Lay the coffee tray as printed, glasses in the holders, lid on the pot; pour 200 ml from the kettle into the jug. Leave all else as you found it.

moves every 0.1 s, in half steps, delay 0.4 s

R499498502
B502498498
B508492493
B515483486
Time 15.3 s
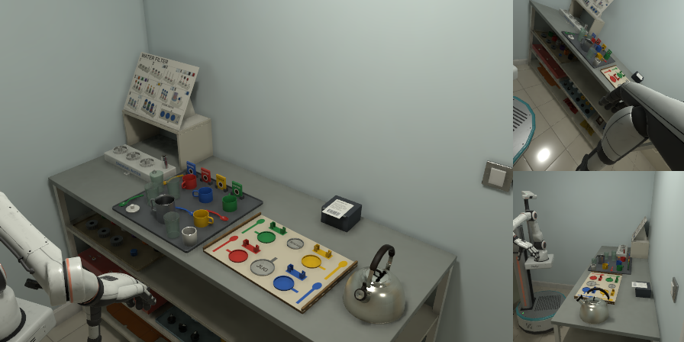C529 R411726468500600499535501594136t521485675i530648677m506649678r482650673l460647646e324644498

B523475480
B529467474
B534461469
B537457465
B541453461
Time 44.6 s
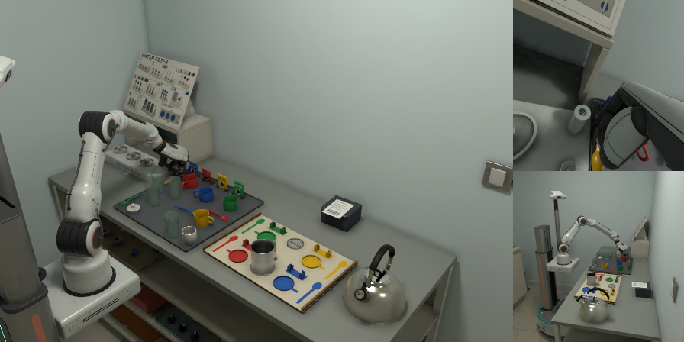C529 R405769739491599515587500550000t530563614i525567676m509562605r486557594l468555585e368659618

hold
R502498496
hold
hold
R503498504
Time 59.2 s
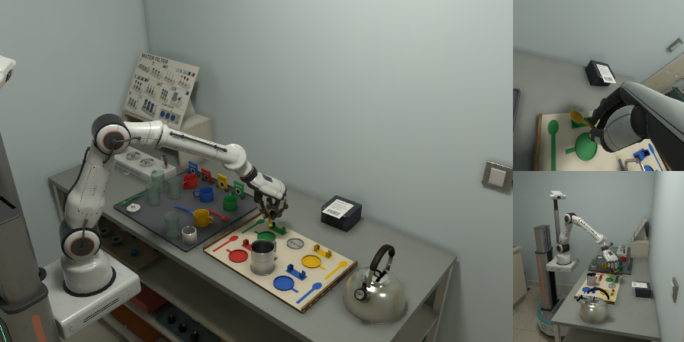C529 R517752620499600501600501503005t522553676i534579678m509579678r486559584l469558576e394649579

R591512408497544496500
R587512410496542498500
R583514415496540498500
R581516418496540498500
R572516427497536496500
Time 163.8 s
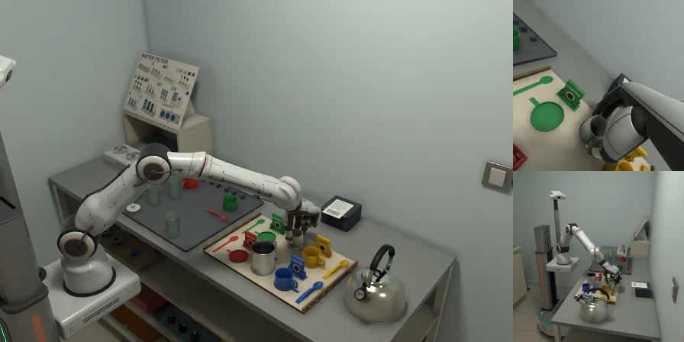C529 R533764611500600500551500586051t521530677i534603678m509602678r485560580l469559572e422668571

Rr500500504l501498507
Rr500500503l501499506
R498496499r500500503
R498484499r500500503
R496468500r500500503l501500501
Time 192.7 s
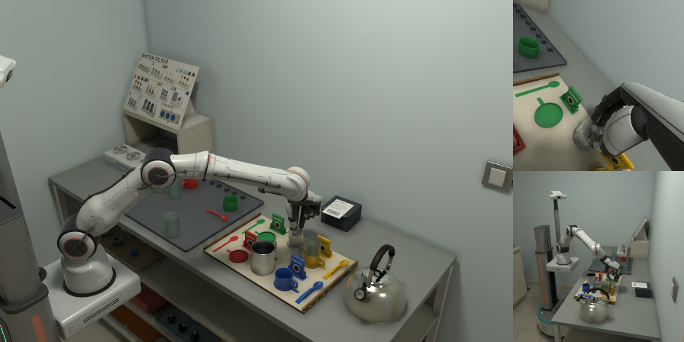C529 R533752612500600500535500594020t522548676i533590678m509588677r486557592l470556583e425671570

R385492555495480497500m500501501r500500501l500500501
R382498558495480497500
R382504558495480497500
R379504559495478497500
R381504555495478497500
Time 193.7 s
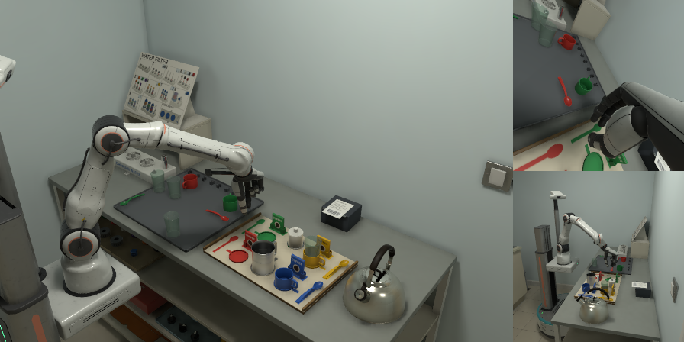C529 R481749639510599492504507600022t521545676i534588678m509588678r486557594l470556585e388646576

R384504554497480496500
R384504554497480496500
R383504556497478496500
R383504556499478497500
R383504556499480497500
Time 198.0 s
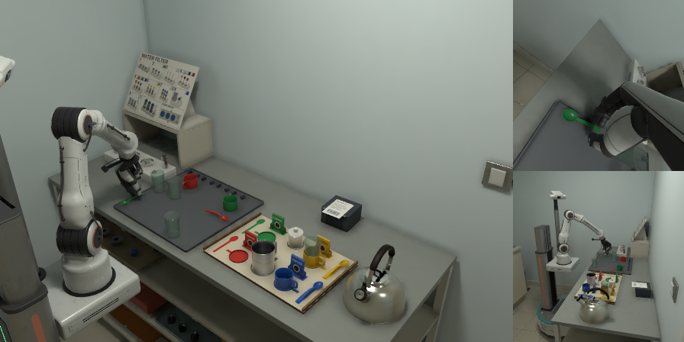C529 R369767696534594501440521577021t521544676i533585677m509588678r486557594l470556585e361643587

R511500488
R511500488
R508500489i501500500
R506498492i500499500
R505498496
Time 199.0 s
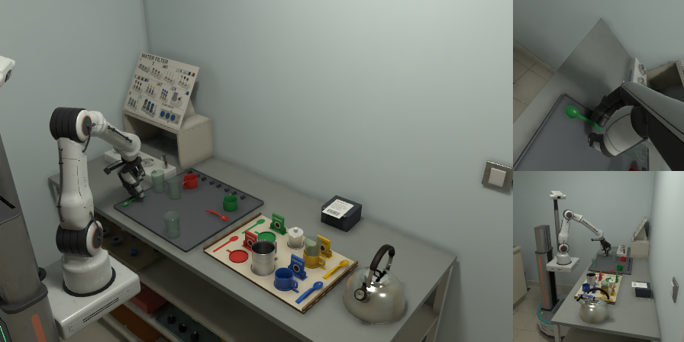C529 R373768693534594501440521577023t521544676i534589679m509588678r486557594l470556585e361642584

R502498496
R506498492
R510498489
R514500487
R513496489
R508488493
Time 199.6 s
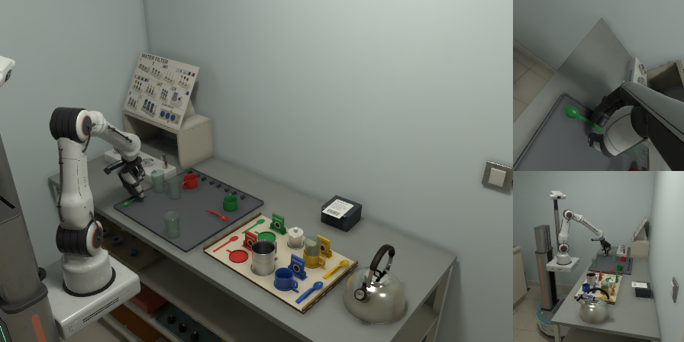C529 R373768692534594501440521577023t521544676i533588678m509588678r486557594l470556585e361642583

R502484496499496506500
R497486496498492517500
R499490497496488529500
R499490497495484540500
R500490500496484538500
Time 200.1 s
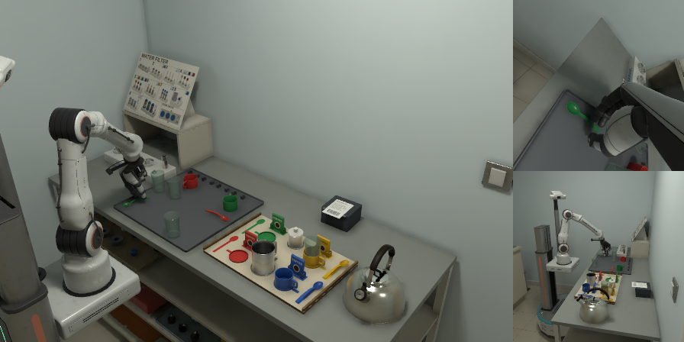C529 R375766690532595501439520577023t521544676i533588678m509588678r486557594l470556585e361642581

R500492500498486530500
R501496498497492519500
hold
R499500497499500502500
hold
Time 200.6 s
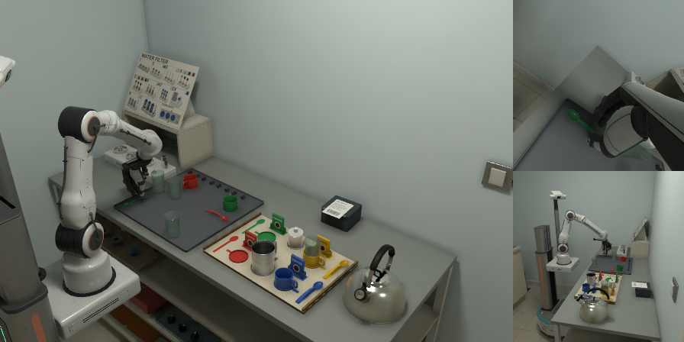C529 R373764690503600501426502567023t521544676i533588678m509588678r486557594l470556585e367644589

hold
hold
hold
R500500496
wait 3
R499500497500506500500t500499500i500501500
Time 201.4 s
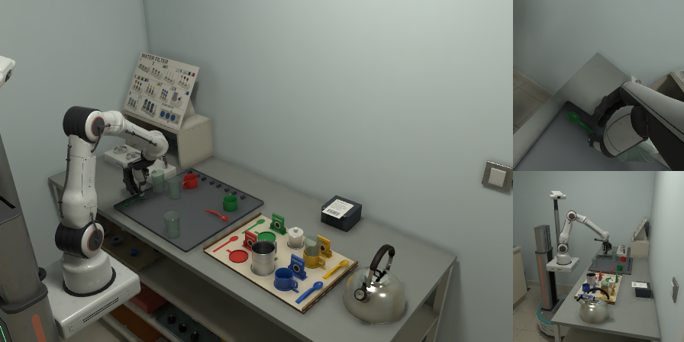C529 R373764690500600500425500566023t521544676i533588678m509588678r486557594l470556585e368645590

R496506498500514500500t501504499i500499500m500498499r500500499l501500499
R494512499500520500500t500501500m500498500r500501500l501500500
R494518499500520500500t500502500i500499500m500499500
R496522498500514500500t501508498i500497499m500496499r500501497l500500497
R499522497t500499500i500499500m500499500r500499500l500499500
R501520498t500500501m500499500r500499501l500500501
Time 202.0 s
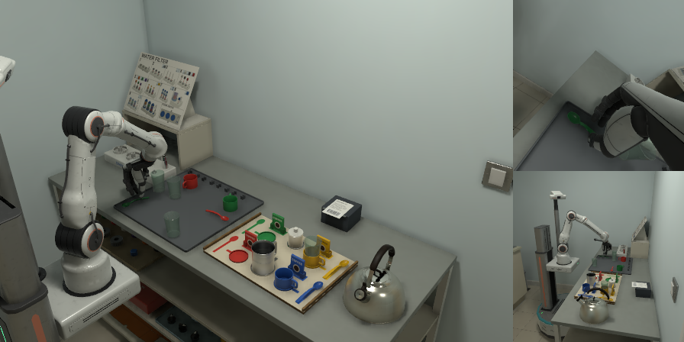C529 R372765690500600500430500571021t521546676i533588678m509587677r486557593l470556584e368644589

R501514498t500505499i500498499m500497499r500500498l500501499
R501508498t500499500i500501500m500501500r500500501l500500501
Rt500506498i500497499m500498499r500501499l500500499
Rt501510497i499495499m500496498r500500496l501501496
Rt501514497i499493499m500494498r500500496l501501496
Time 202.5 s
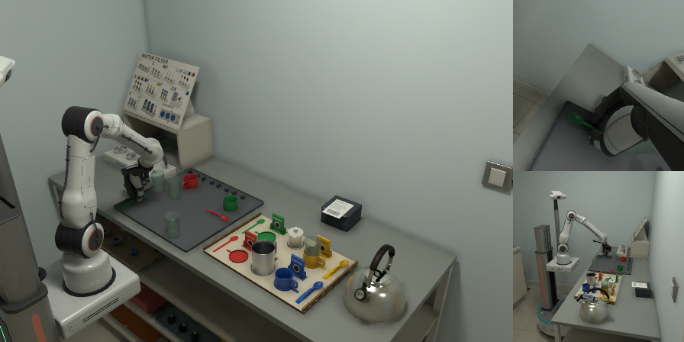C529 R371771690500600499436500577017t522547676i533586677m509585677r486557593l470555584e368645591

Rt501508498i500497500r500500496l501501496
R502500496t499497501i500502501m500500501r500500496l501501497
R502500496t499495501i501503501m500501501l501501497
Rt499497501i500501501m500500501r499501496l500501497
Rl500501497
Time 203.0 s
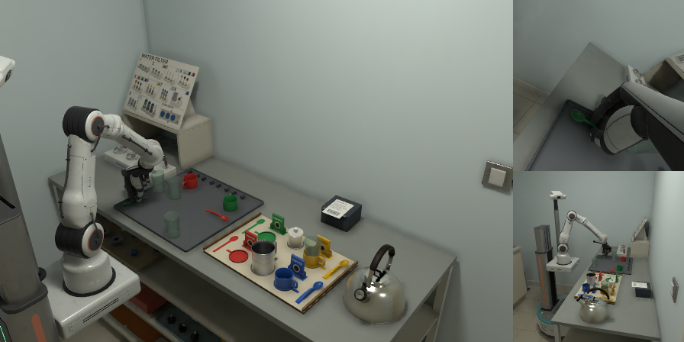C529 R371772690500600500436500577005t522555674i533581676m509581676r486557589l470557580e368645591

R499500497
Rt500500501m500499500r500502499l501500500
Rr500502500l500499501
R501498498t500501500i501501500m500498500
R501486498t500501500i501499500
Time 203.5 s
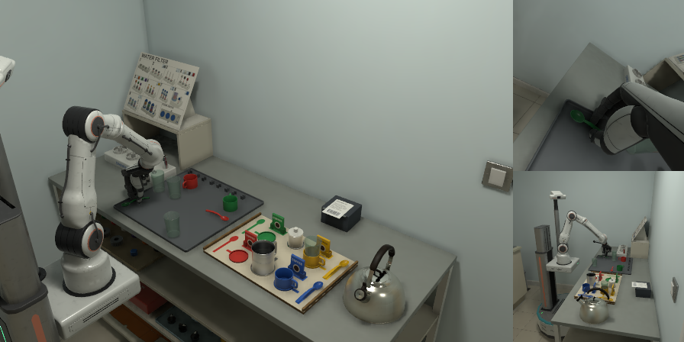C529 R371771690500600500436500577008t522552675i533581677m509581677r486558583l469558575e368645591

R502466496500502500500l501500500
R507438495500506500500t500502500
R515424492500512500500m500498500
R541426483500526500500i499499500
R561442473500542500500t500503499
R576464467500552500500i500498500m500498499
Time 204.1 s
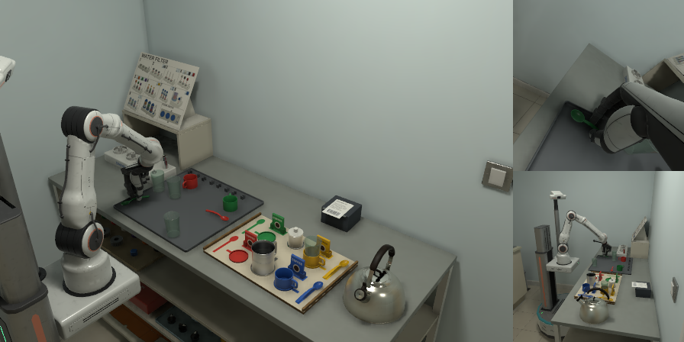C529 R372767690500600500437500578007t522553676i534581678m509580677r486560583l469558576e366643586

R585482463498558499500
R587494462498562499500
R587500462499562497500
R585504463499560497500
R587504462499560497500
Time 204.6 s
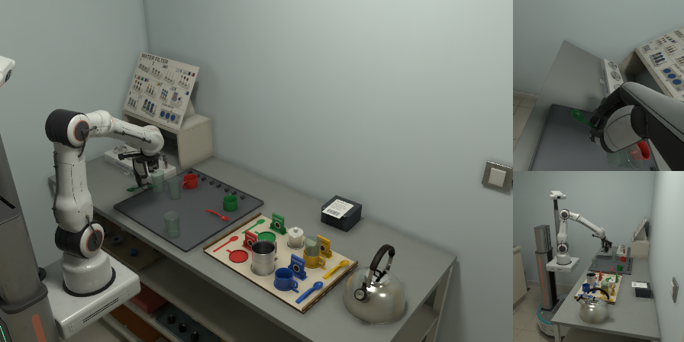C529 R386751684499600500467499594006t522553676i534581678m509579678r486560583l470558576e361640570

R581504466497556496500
R576504467497554496500
R569504471497550496500
R567502472497546496500
R566502473497544496500
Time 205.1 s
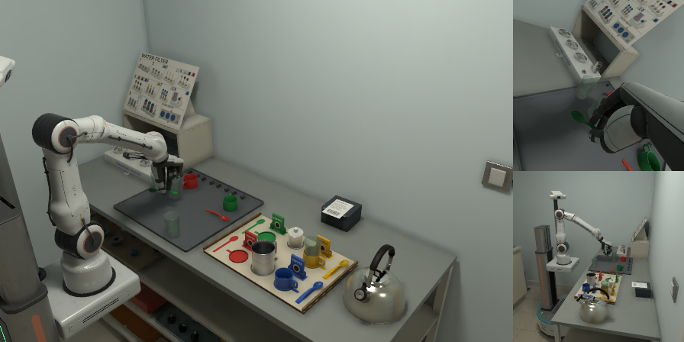C529 R409752674498600501524500597006t522553676i534581678m509579678r486560583l470558576e357640563

R566504473497544496500
R567504472497546496500
R570502469497548496500
R578502466497554496500
R586504466497560496500
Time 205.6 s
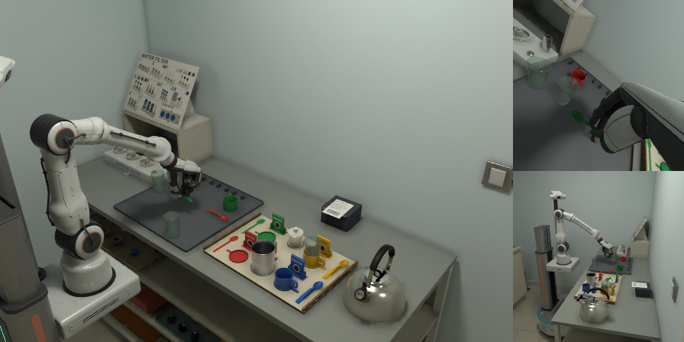C529 R428752666498600501564501576006t522553676i534581678m509579678r486560583l470558576e357640563

R588504465497562496500
R589504463497562496500
R587504464496560498500
R587504462496562498500
R587504464496560498500
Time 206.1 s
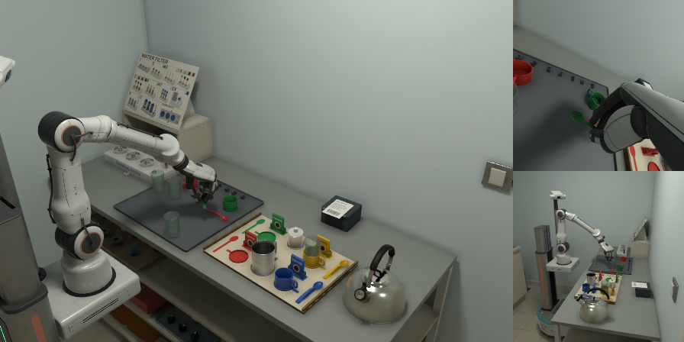C529 R448753657499600501593501536006t522553676i534581678m509579678r486560583l470558576e363641570

R587506464496562498500
R587510464496562498500
R584514465496560498500
R576522467496554498500
R564530472496546498500
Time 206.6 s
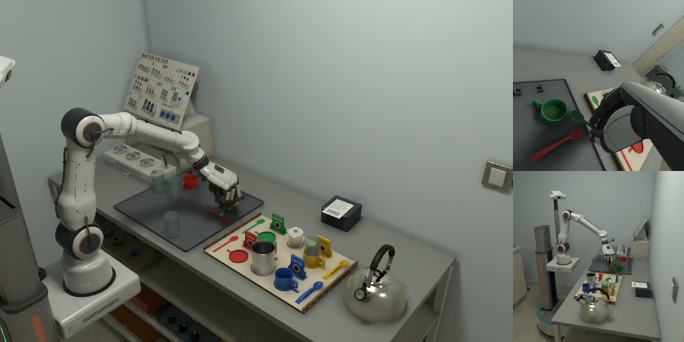C529 R472754647499600501598502479006t522553676i534581678m509579678r486560583l470558576e376644583

R541532481496530498500
R518530491498514499500
R505516496
hold
hold
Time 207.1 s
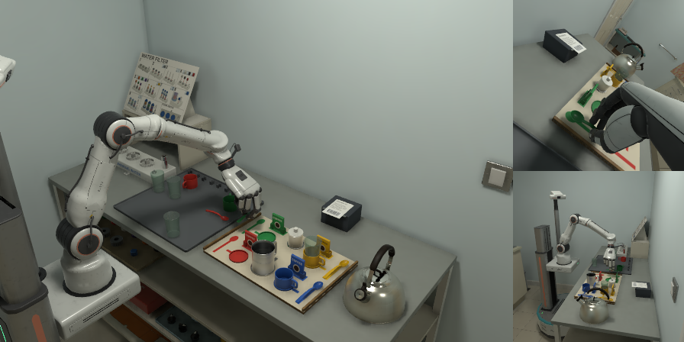C529 R492759639499600500576501435006t522553676i534581678m509579678r486560583l470558576e393653595

hold
hold
hold
hold
R497498501
hold
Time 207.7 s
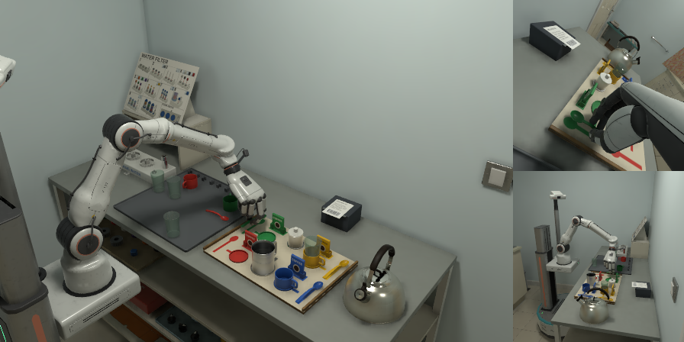C529 R494762638499600500574500432006t522553676i534581678m509579678r486560583l470558576e395654596

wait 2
R501504498501496498500
R501508498501490498500
R501514498500490500500
R501518498500492500500
R501520498
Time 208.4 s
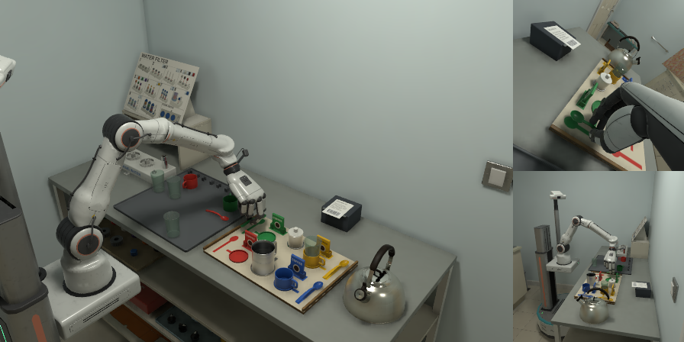C529 R494763638500600500574500433006t522553676i534581678m509579678r486560583l470558576e394654596

R498516499
R498512499
R498508499
hold
hold
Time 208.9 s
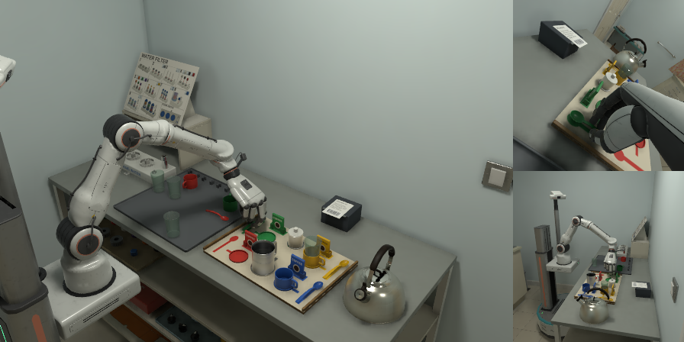C529 R494767638500600500578500438006t522553676i534581678m509579678r486560583l470558576e395655596

hold
Rt500501500m500499500
Rt500499500i500501500m500501500
Rt500498500i500502500m500502500
Rt500498500i500503500m500502500
Ri500502500
Rt501500500m500501500
R499488497t500501500
R499474497
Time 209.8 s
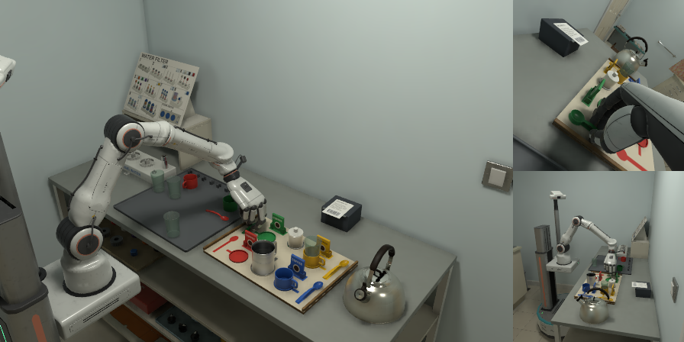C529 R494769638500600500578500438010t522551676i534582678m509581678r486560583l470558576e395655596

R500456500t500499500i500501500m500502500r500499503l500499502
R500444500t500498500r500501505l500498506
R500450500r499501505
R499468497r499501504l501499505
R499486497r500500503
Rr500499502l501500502
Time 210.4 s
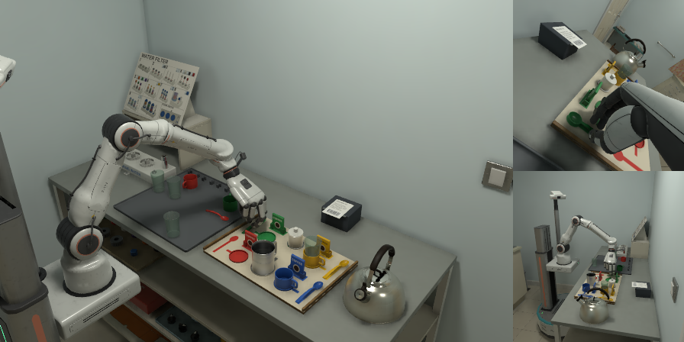C529 R494763638500600500578500438011t522551676i534584678m509583678r486559585l469557577e393653594

R498498499t500499501r500499502
Rl500500501
R497498501t500496500i500504500m500504500r500499501
R490496511500502500500t500491500i500509500m500509500r500499501
R482494527500504500500t500486500i500514500m500514500r500499501
R464492556500508500500t500483500i500516500m500516500r500499501
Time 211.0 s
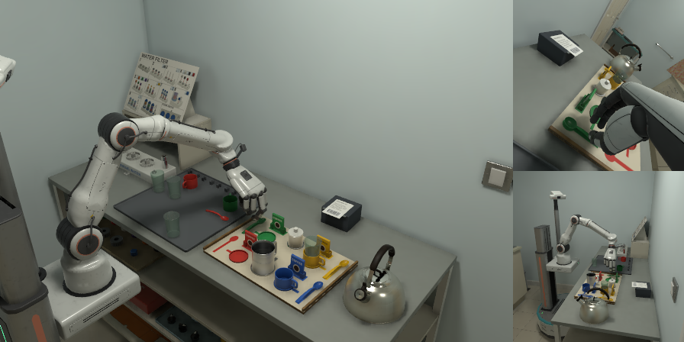C529 R494757638500600500578500438014t522549677i534584678m509584678r485559591l470555584e392652593

R447490580500514500500t500483500i500517500m500517500r500499501
R437488598500516500500t500484500i500516500m500516500
R434490605500516500500
R434494601499516502500
R439498590501514503500
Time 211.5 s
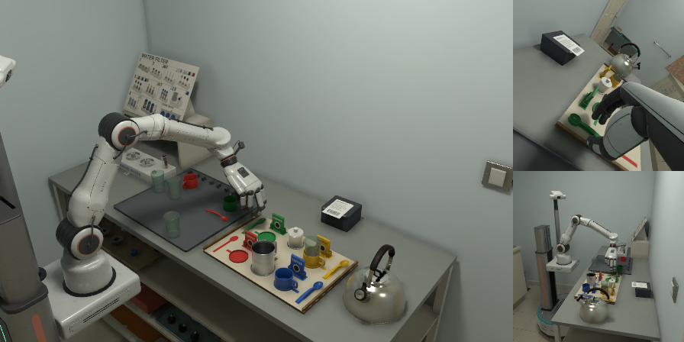C529 R489756647500600500575500434048t521532677i534601678m509601678r486558593l469555584e391654599

R460504563502510501500
R477508535502506501500
R491508513
R496502503
hold
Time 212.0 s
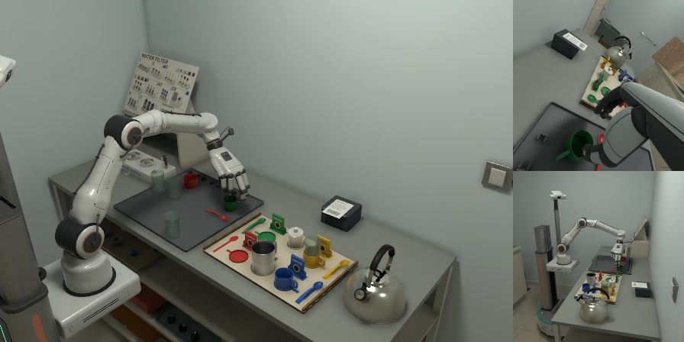C529 R473754674501600499564499424074t521519677i534614678m509614678r486557594l469555584e391663614

hold
R501512494
R502524492
R502532492
R501534494
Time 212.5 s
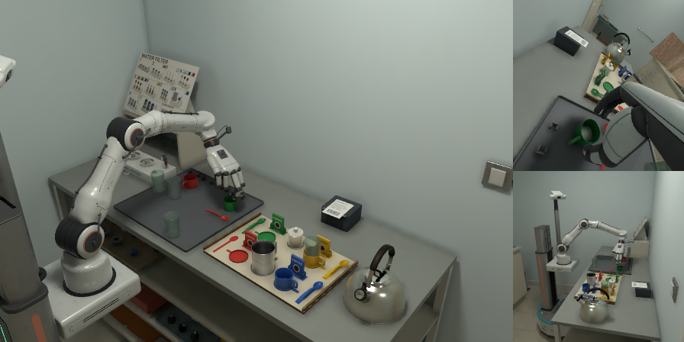C529 R470755677500600500563500422074t521519677i534614678m509614678r486557594l469555584e391664616

R500528496
R500520496
R499510497
hold
hold
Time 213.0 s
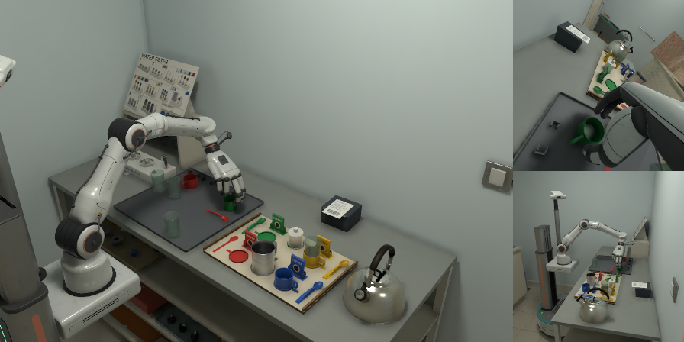C529 R471763676500600500563500422074t521519677i534614678m509614678r486557594l469555584e392666617

hold
Rt500507500i500495500m500495500
hold
Ri500495500m500495500
Rt500504500i500495500m500495500
Rt500503500i500495500m500495500
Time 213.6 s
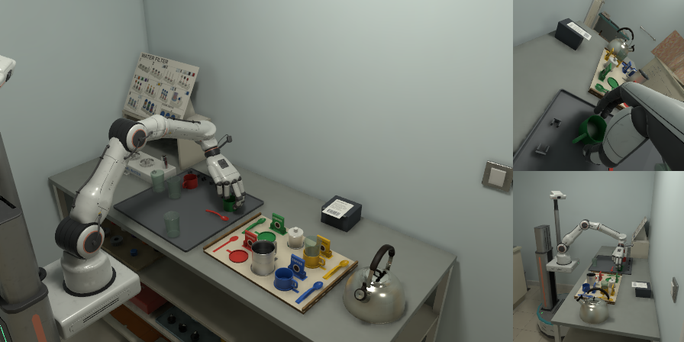C529 R471765676500600500563500422068t521522677i534612678m509612678r486557594l469555584e392666617

Rt500504500i500496500m500495500
Rt500504500i500496500m500495500
Rt500499500i500496500m499500500
Rt500501499i500501500m500499499
Rt500509499i499498500m500496499r500500498l501500499
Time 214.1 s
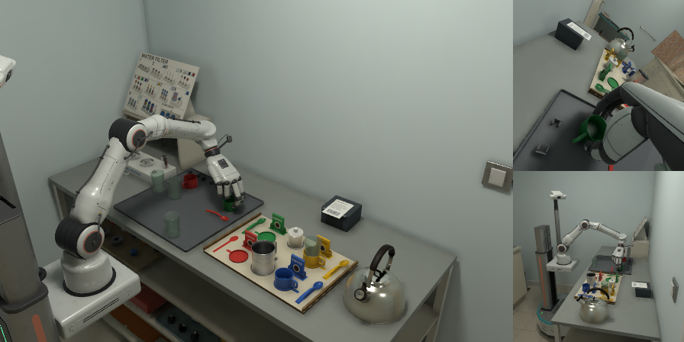C529 R471765676500600500563500422056t522527677i534605678m509605678r486557594l469555584e392666617

Rt501517497i499495499m500493498r500500496l501501496
Rt501520497i499491499m499491498r500500496
R499492497i499491498m499490497r500500496l501501496
R499478497i499490498m500489497r500500496l501501497
R504460493500498500500r500501496l501501497
R508446484500494500500t501519496r500501496l500501497
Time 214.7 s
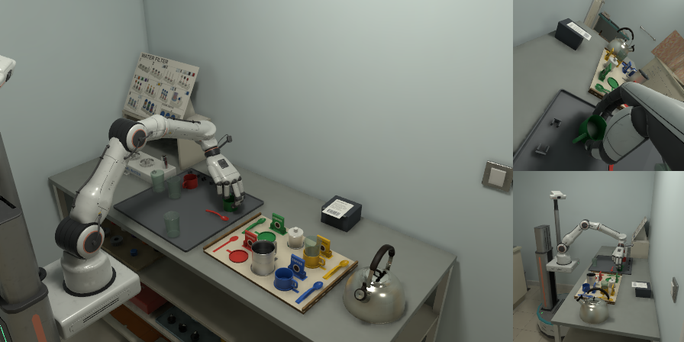C529 R471765676500600500563500422053t522530676i534604678m509604678r486557590l470556581e392666617

R524444463502486501500
R542452436502474501500r500501496l500501497
R556466414500466500500
R565476401500462500500r500501497l500501497
R570486397500460500500r500502498l500501498
